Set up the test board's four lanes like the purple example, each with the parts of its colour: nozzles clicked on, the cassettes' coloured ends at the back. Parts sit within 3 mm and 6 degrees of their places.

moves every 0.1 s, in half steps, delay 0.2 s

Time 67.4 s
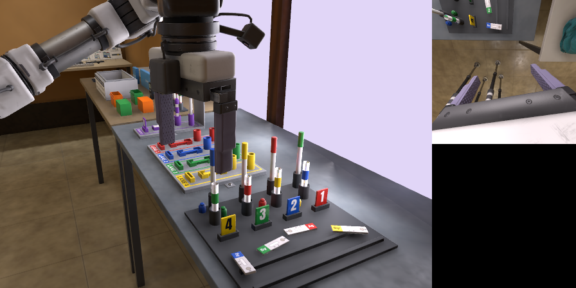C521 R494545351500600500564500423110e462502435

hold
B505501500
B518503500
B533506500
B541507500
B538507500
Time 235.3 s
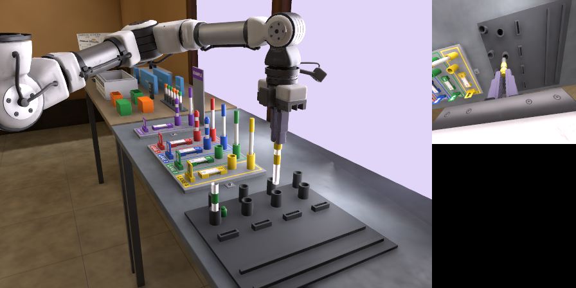C521 R536569428501600500544499410009e457520473

R453488593
R454492596
R455498594
R455502594
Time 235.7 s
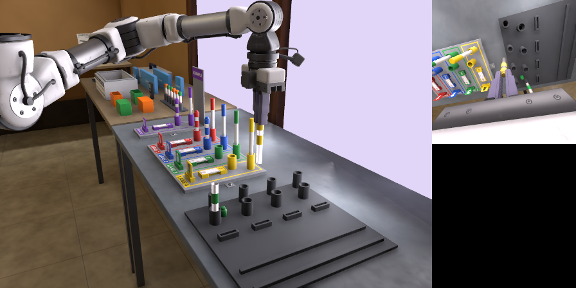C521 R527565446501600499544499410009e445518479

R456506590
R458510585
R466518570
R475524553
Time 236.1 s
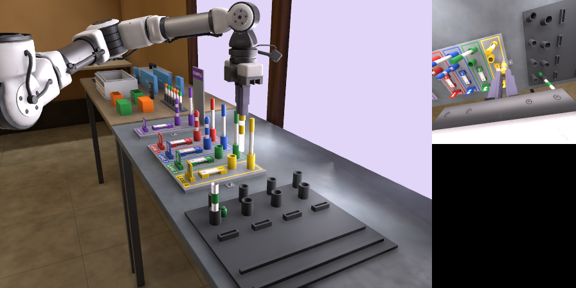C521 R518565465501600499544499410009e431520485

R486524529
R496520511
R499512502
R501506498501500498500
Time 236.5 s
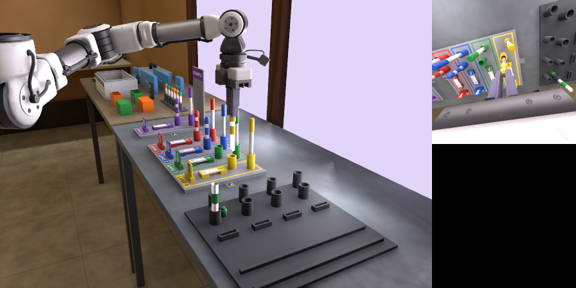C521 R513569475500600499544499410009e424522487

hold
hold
hold
R500504500
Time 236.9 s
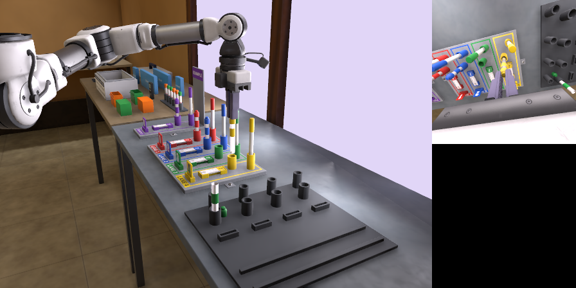C521 R513571475501600500544499410009e423523488

R498508499
R498516499
R501524498
R500534500
R500538500
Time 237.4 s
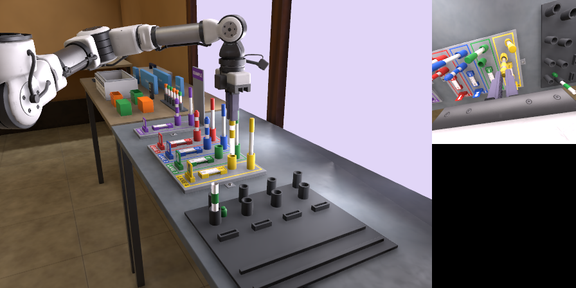C521 R513572475501600500544499410009e423524488

R500536500
R500530500
R500520500
R500512500
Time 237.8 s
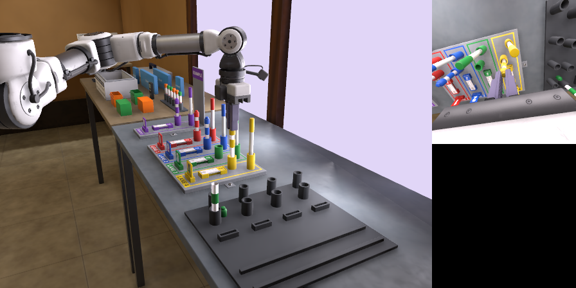C521 R513580475501600500544499410009e423528488

hold
hold
hold
R500500500500500500514
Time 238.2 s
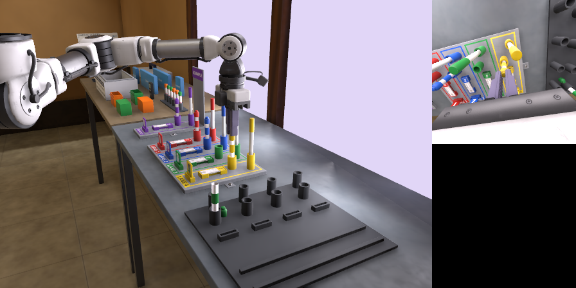C521 R513583475501600500544499410009e423529488

hold
hold
hold
hold
hold
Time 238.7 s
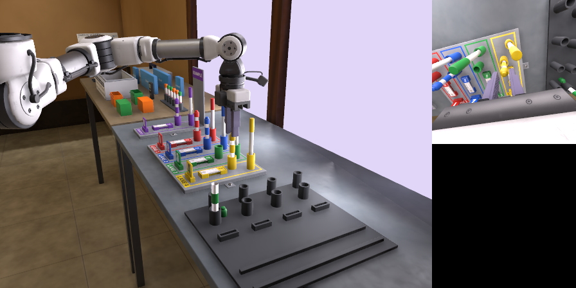C521 R513583475501600500544499410023e423529488

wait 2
R501488498
R500476496500500500492
R499466487500498500500
R496468471500490500500
R493482441502474501500
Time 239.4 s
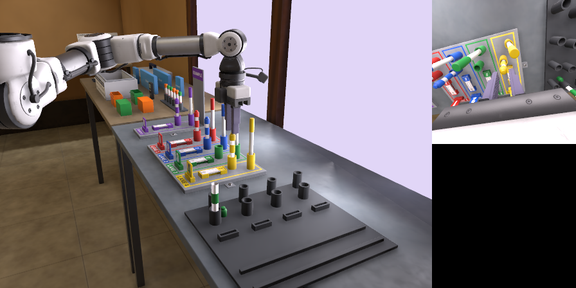C521 R513580474501600500544499410023e423528488

R490500417499458502500
R487516402499446502500
R485524400500438500500
R486530398500436500500e528504494
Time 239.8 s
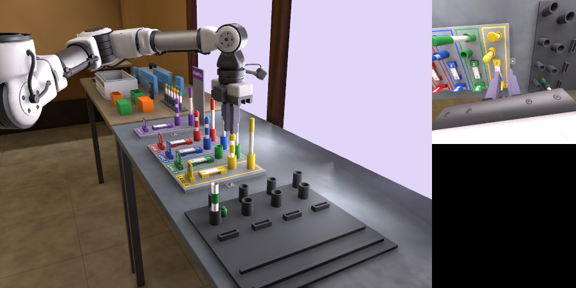C521 R511577461501600500563500422015e424525488

R488534399500436500500
R490536399500436500500
R487538401499436502500
R488540405499438502500
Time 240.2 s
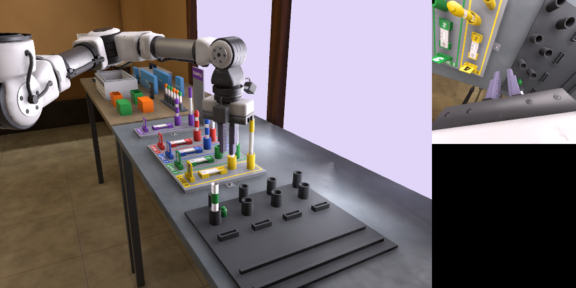C521 R509583439501600501590500457015e429525486

R489542412500442500500
R492542428500458500500
R493540448498474499500
R496532471498488499500
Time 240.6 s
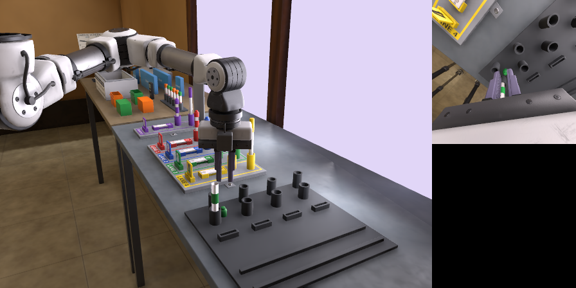C521 R506592420500600502600500498015e440525483

R498522489
R499512497
R500506500
hold
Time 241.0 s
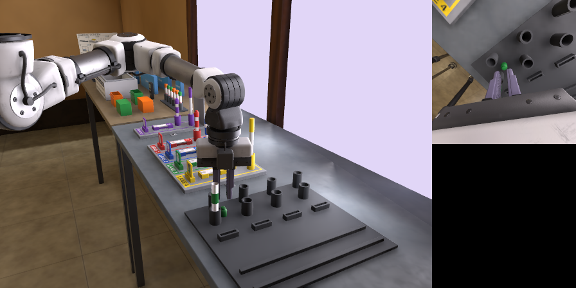C521 R506598415500600501600500506015e445527481

hold
hold
R499508502
R500516504
R500528504
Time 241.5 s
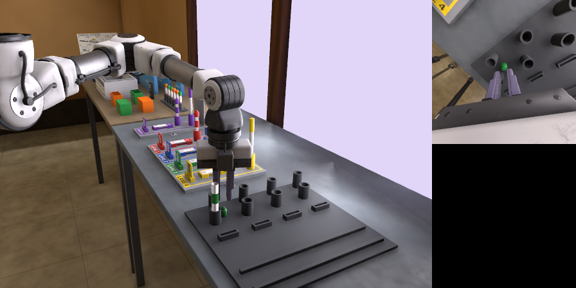C521 R506599415500600501600500506015e445528481

R499534502
R500530500
R500518500
R500508500
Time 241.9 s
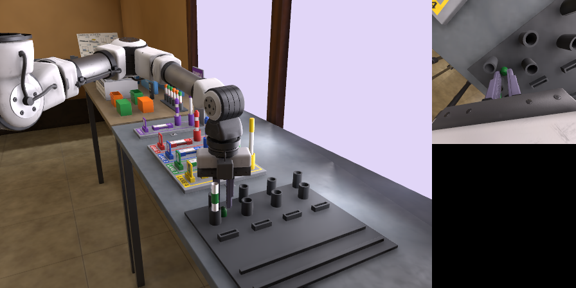C521 R505605415500600501600500506015e445531481

hold
hold
R500506500500500500485
hold
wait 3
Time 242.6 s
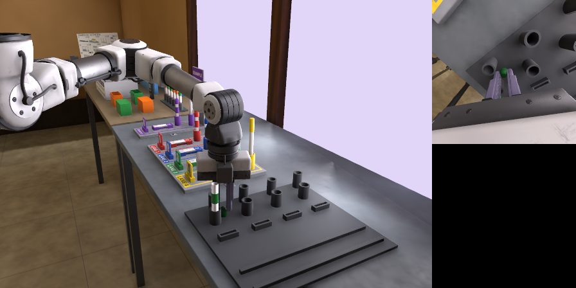C521 R506606415500600501600500506015e445531481

hold
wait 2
R500490500
R500470500
R499438502
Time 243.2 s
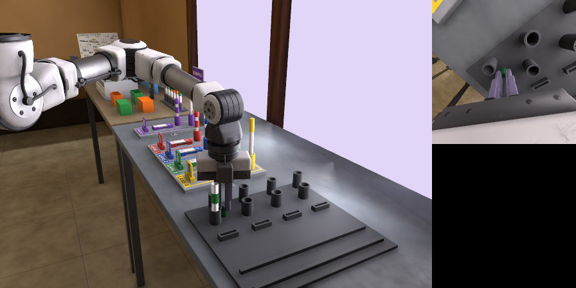C521 R506606415500600501600500506009e445532481

R499416502504500500500
R497406501517500500500
R497408497531500503500
R492418486537500504500
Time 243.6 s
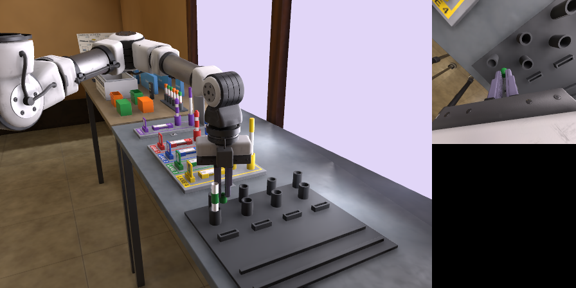C521 R506594416500600502600500506009e444525481

R487434473535500503500
R482466465530500501500
R482492463523500501500
R489510474
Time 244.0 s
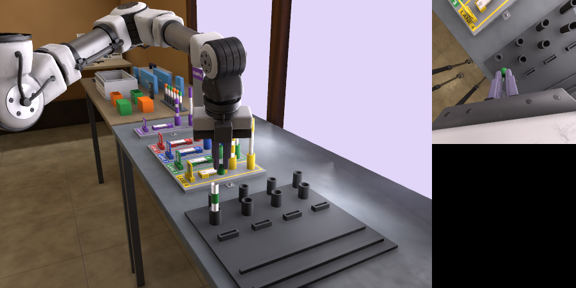C521 R504577413499597525600500506009e453508472

R495514485504500501500
R500512496
R501506498
hold
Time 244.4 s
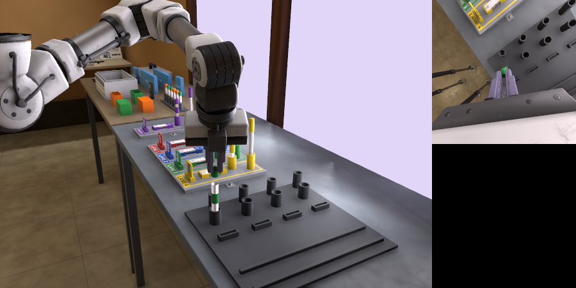C521 R501577407498594535600500506009e460504465

hold
hold
R499506497513500501500
R500510494526500499500
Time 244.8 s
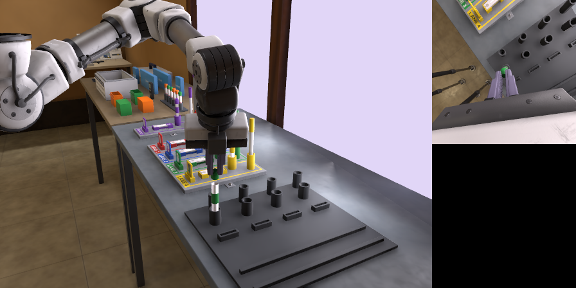C521 R501578407498594535600500506009e460505465

R501512492530500501500
R500510494525500501500
R500510500
R499510502504500500500
